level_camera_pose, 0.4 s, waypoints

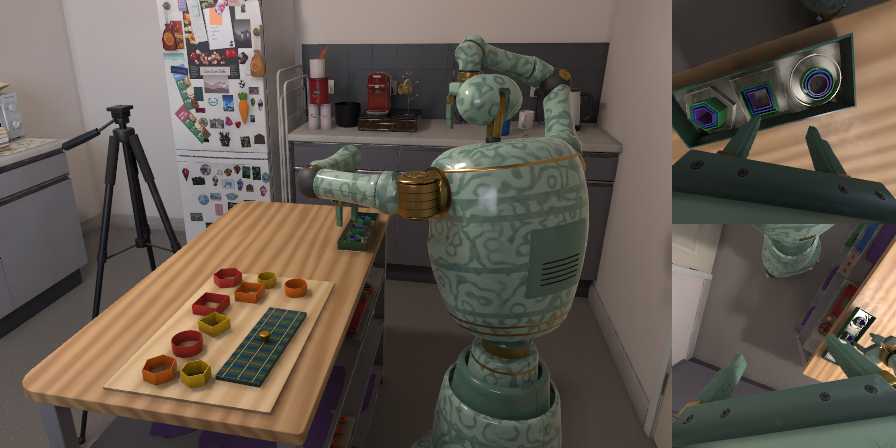R 394 301 1625, 0 100 -1, -89 0 -46, 110. L 27 627 1657, -1 100 1, -67 0 -74, 63. Base. Camera 695, -1 36 93, 100 2 0
R599575656500600499411500454110 L507657664499600501433500426063 B500500500

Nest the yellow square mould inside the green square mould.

R598575656500600500411500454110 L488656632499600500434500425063
